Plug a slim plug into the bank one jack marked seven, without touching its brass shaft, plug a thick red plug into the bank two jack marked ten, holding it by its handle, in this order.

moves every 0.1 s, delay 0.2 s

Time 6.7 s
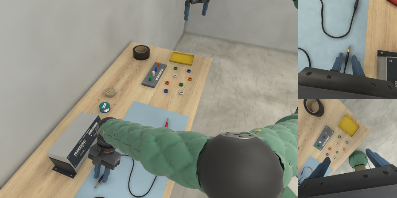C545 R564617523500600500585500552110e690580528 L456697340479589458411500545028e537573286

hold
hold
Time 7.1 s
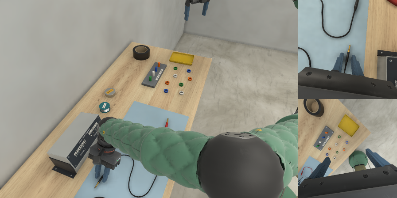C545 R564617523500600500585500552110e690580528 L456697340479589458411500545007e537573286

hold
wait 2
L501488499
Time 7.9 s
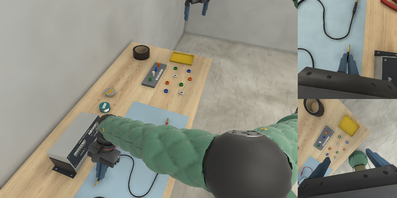C545 R564617523500600500585500552110e690580528 L456687340477589460413500550006e541569285

L501477508503518498500e509497493
L500484509503519498500
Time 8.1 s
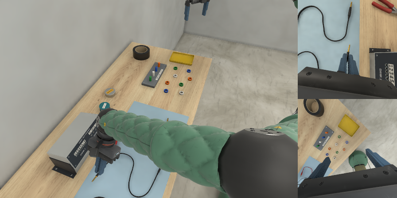C545 R564616523500600500585500552110e690580528 L456682342474589463418500557006e545566283

L500488509502519498500
L501490509502519497500
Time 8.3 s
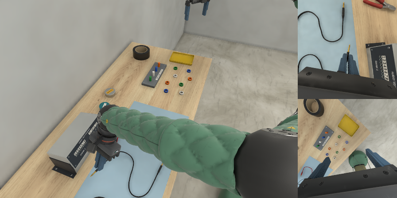C545 R564616523500600500585500552110e690580528 L456679344471591469427500568006e548565280

L502491508503519497500
L502492508503519497500
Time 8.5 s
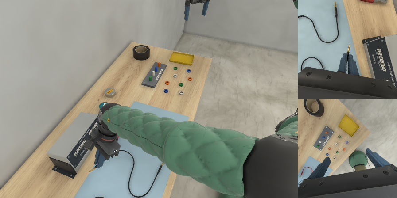C545 R563617523500600500585500552110e690580528 L456677346469592475438501578006e550565278

L502493509502519498500
L502495509501519498500
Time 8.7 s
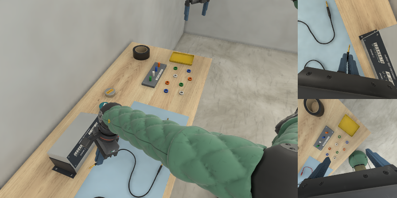C545 R564617523500600500585500552110e690580528 L456676348468593481450500586006e551567275

L502496509501519497500
L502496509501519496500
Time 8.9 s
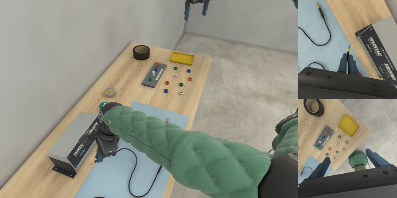C545 R564616523500600500585500552110e690580528 L456675350467593487463500593006e552568272

L502496509501519497500
L501495509501519497500
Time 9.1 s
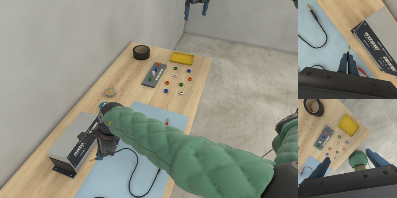C545 R564617523500600500585500552110e690580528 L456674352469595493480500598006e553570270

L501495509501519497500
L500496509500519497500
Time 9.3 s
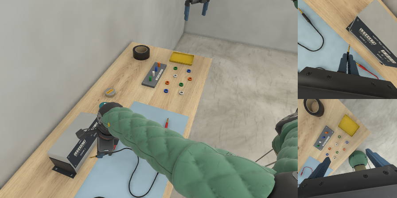C545 R564617523500600500585500552110e690580528 L456674354470595497490500600006e553573268

L499497510500519497500
L497498511500519496500
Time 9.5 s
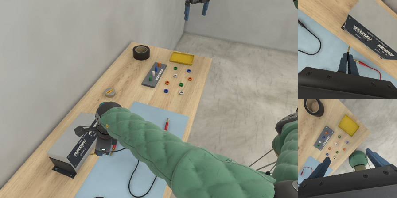C545 R564616523500600500585500552110e690580528 L456673356472596501505500600006e552576266

L495499511500519497500
L491501511499515498500
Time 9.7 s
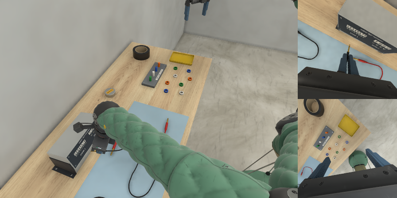C545 R564616523500600500585500552110e690580528 L455673358475597505519500598006e550579266

L488502510499512498500
L489503507
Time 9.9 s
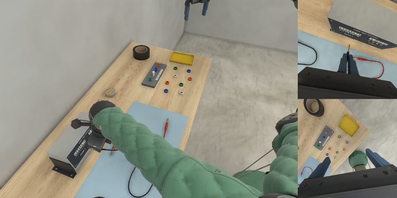C545 R564616523500600500585500552110e690580528 L452674361478597508533500594006e547583266

L492502504500502500500
L497500502
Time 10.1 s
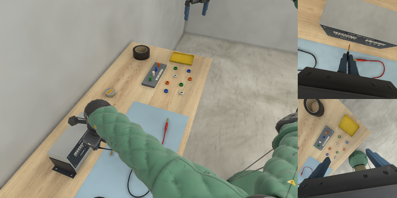C545 R563617523500600500585500552110e690580528 L450675362480598508536500593006e544586267

L500498500
hold
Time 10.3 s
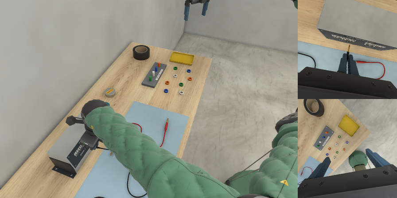C545 R563617523500600500585500552110e690580528 L449676363479598508537500593006e543587267

hold
hold
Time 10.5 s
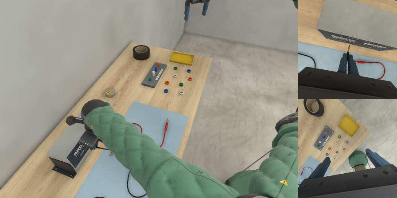C545 R564616523500600500585500552110e690580528 L449676363479597508537500593006e543587267

L499499501
L497499501
L496499502
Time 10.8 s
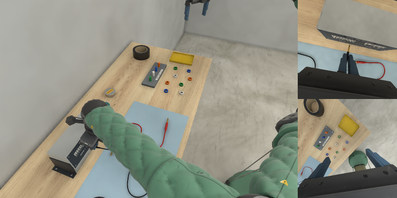C545 R564616523500600500585500552110e690580528 L449676363479597508537500593006e543587268

L495499502500501500500
L495499502
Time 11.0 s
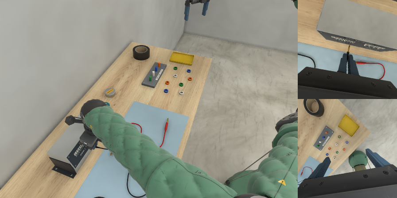C545 R564617523500600500585500552110e690580528 L448676363479598508537500593006e542588268

L496499501500500500500
L498499501
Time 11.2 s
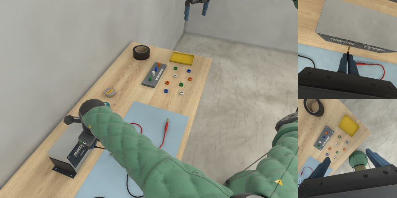C545 R564617523500600500585500552110e690580528 L446676364480598508537500593006e541589269

hold
hold
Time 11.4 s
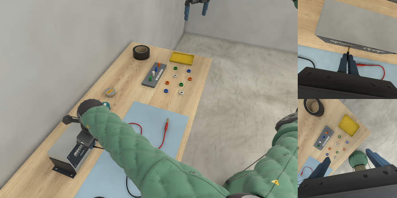C545 R564617523500600500585500552110e690580528 L446677364480598508537500593006e540590269

hold
L499498500
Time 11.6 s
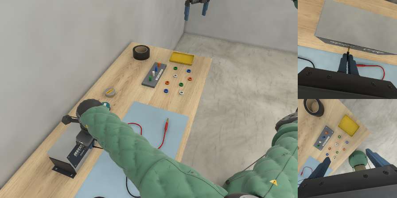C545 R564616523500600500585500552110e690580528 L445677365480598508537500593006e540590269

L497499501
L495500502
L494500503
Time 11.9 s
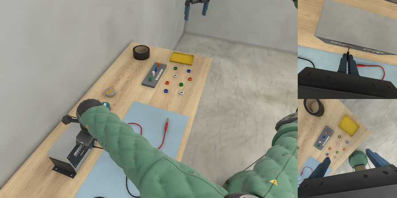C545 R564616523500600500585500552110e690580528 L445677365480598508537500593006e539590269

L494500503
L494500502
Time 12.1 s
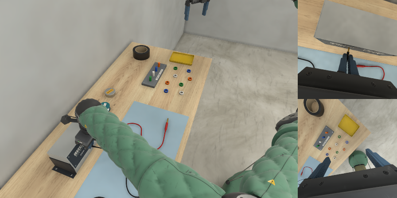C545 R564616523500600500585500552110e690580528 L444677365480598508537500593006e538591270

L492501503
L491501503
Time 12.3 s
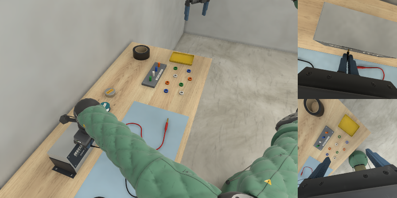C545 R564616523500600500585500552110e690580528 L443677366481598508537500593006e537592271

L493501503
hold
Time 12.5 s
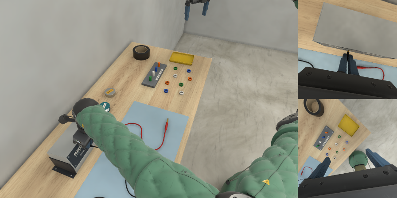C545 R564616523500600500585500552110e689580528 L442678366481598508537500593006e536593271

hold
L496500501
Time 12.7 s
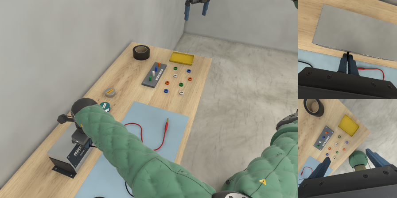C545 R564616523500600500585500552110e689580528 L441678366481598507537500593006e536594272

L497499501
L501498500
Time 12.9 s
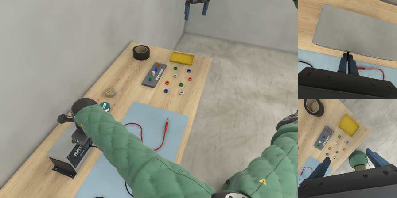C545 R564616523500600500585500552110e689580528 L441678366481598507537500593006e536594272

L502498499
hold
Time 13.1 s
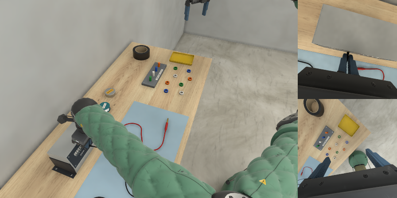C545 R564617523500600500585500552110e689581528 L441678366481598507537500593006e536593271

hold
L502497500
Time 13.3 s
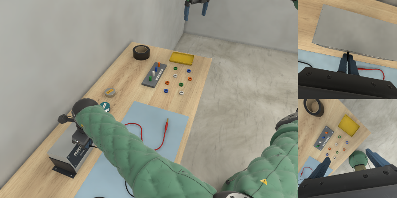C545 R563617523500600500585500552110e689580528 L441678366480598508537500593006e537593271

R502498500
L502497500500500500520
